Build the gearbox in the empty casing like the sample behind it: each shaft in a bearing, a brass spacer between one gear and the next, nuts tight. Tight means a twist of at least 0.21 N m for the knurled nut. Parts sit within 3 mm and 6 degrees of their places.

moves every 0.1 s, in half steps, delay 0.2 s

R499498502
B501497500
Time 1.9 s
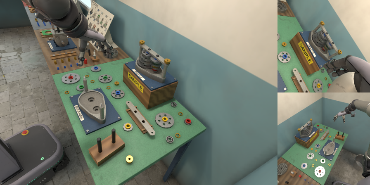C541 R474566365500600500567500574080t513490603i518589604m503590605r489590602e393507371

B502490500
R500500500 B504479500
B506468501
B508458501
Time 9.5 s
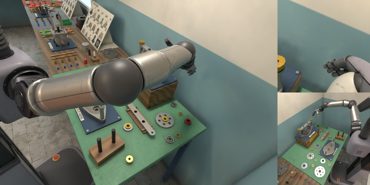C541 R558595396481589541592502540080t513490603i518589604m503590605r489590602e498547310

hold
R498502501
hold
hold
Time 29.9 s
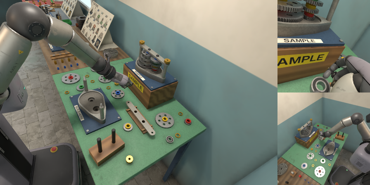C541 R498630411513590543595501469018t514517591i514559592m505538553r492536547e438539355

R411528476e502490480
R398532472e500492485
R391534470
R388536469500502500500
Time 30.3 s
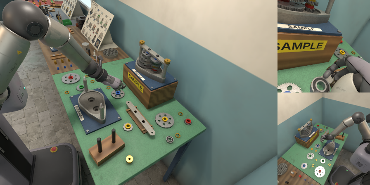C541 R485634407513590543595501469018t514517591i514559592m505538553r492536547e438537352

R391536470
R402532473e505510511
R416528477e516516506
R436522482
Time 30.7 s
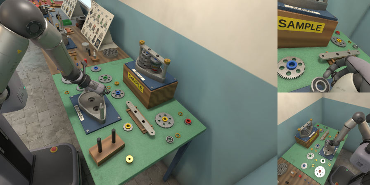C541 R466640402514589543595501468018t514517591i514559592m505538553r492536547e436537354

R452516487500500500500
R470508492
R484504496
hold
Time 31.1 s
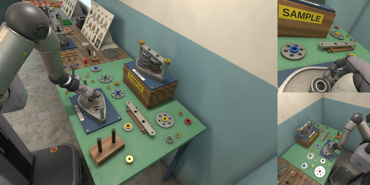C541 R457643399514589543595500468018t514517591i514559592m505538553r492536547e437539355

hold
hold
hold
hold
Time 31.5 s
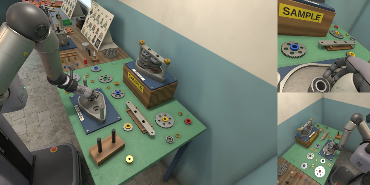C541 R457643399514589543595501468018t514517591i514559592m505538553r492536547e437539356

hold
R500500500
hold
hold
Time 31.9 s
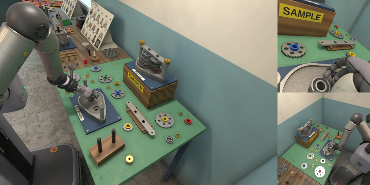C541 R457643399514589543595501468018t514517591i514559592m505538553r492536547e437539356

hold
R500506500
R500514500
R500520500502500499500e517518507
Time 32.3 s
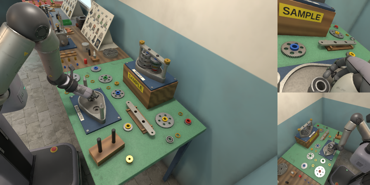C541 R457644399514589543595501468018t514517591i514559592m505538553r492536547e438539356

R500520500e525522505
R500516500e527522498
R501510502e524518497
Re515512495
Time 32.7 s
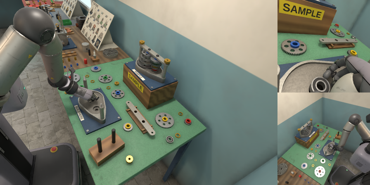C541 R457647399514589543595501468018t514517591i514559592m505538553r492536547e441543357

R497504503t500509497i502491497
R496504501t500510496i502490496
R496502499t500512495i502488495
Rt500513495i502487495
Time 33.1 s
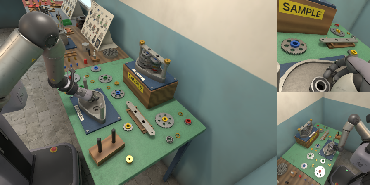C541 R457647399514589544595501468018t514517591i515559592m505538553r492536547e443544356

R497502497t500515494i502486494
R501500498t500513495
R503500497t500508497i500491497
R504498499t500507497i500492497
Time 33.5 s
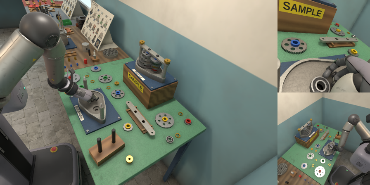C541 R456648399514589543595501468018t514517591i515559592m505538553r492536547e443544356

R504500501t500509496i501491496
R502504501t500511496i502489495
R500508500t500512495i502488494
Rt500514495i502486494
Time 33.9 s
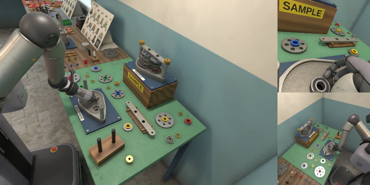C541 R457648399514589543595501468018t514517591i514559592m505538553r492536547e443544356

R500504500t501515494i503485493
Rt500514494i502486494
Rt501515493i503485493
Rt500511495i501489495
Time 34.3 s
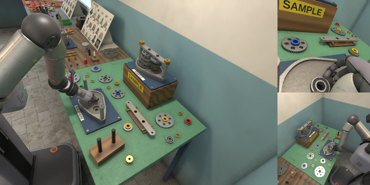C541 R457649399514589543595501468018t515517592i515559592m505538553r492536547e443545357

Rt500510496i502490496
Rt500505498i501495498
Rt500500501i500499500
Rt500498500i500501500
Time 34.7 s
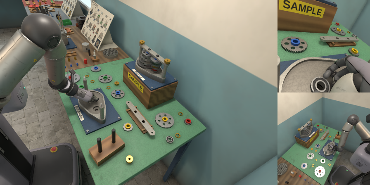C541 R457649399514589543595501468018t515517592i514559592m505538553r492536547e443545357

Rt499497500i499503500
Rt499496499i499505500
Rt499494499i499509499m500499504r500499504
Rt499496499i499507499m500500505
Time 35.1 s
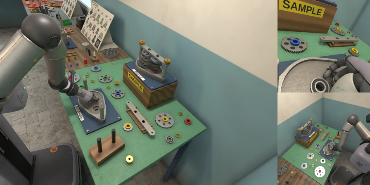C541 R457649399514589543595501468022t514514592i514561592m505538553r492536547e443545357

Rm500500505r500500505
Ri500501500m500500505r500499505
Rm500500504r500499504
Rm500499504r500499503
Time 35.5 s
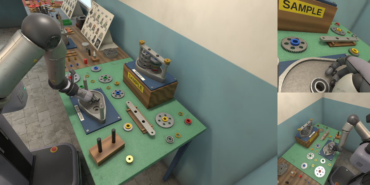C541 R457649399514589543595501468029t513511591i513568591m505537558r492535552e443545357

hold
Rr500500501
hold
hold
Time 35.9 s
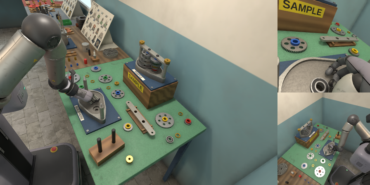C541 R457649399514589543595501468029t513511591i513568591m505536562r492534555e443545357

R498476501
R498450501
R500414500
R505390496500502500500
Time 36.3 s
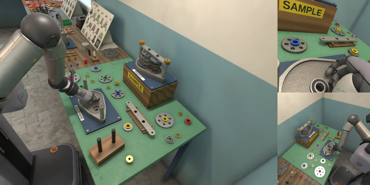C541 R457646399514589543595501468029t513511591i513568591m505536562r492534555e442543355

R518376490
R536380481500504500500
R565408466
R592444452500504500500
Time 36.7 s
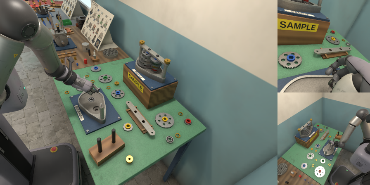C541 R459627397514589543594501467029t513511591i513568591m505536562r492534555e436531339

R610484442501504502500
R617514438500504500500
R616532436500506500500
R616538436
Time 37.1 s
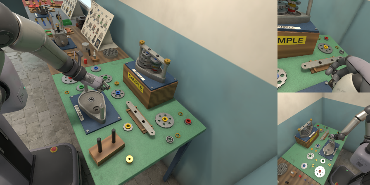C541 R476621389515589543594502465029t513511591i513568591m505536562r492534555e439531324

R615538438500506500500
R615538438499506498500
R615540436499506498500
R615540436499506498500
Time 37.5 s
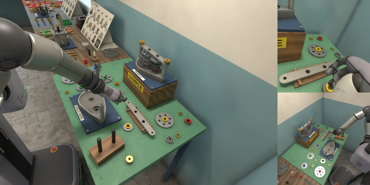C541 R496627378516589543593502462029t513511591i513568591m505536562r492534555e447537318

R615540436
R615538438498506501500
R615538438
R615538438500506500500
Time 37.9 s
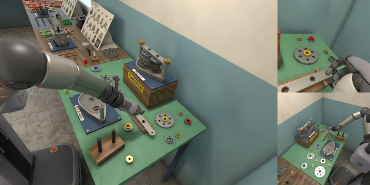C541 R516635367517589542592502460029t513511591i513568591m505536562r492534555e453545314

R615538438
R615538436499504498500e539558511
R611536439499504498500e538560522
R604534444e536562531
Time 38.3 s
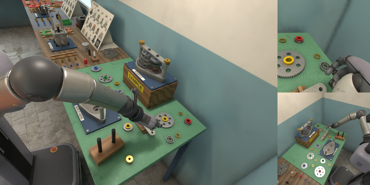C541 R536642357517589542590502457029t513511591i513568591m505536562r492534555e460554316

R585526456e529556527
R564516470501502498500
R537506483
hold
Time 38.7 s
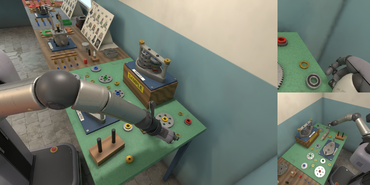C541 R552647348518589541590502456029t513511591i513568591m505536562r492534555e465563320

R504498499
hold
hold
hold
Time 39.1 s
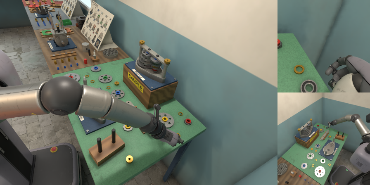C541 R554647347519589542590502456029t513511591i513568591m505536562r492534555e466565319

hold
hold
hold
R499496502
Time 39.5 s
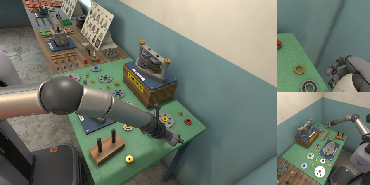C541 R554647347519589542590502456029t513511591i513568591m505536562r492534555e466565319

hold
hold
hold
R501510510
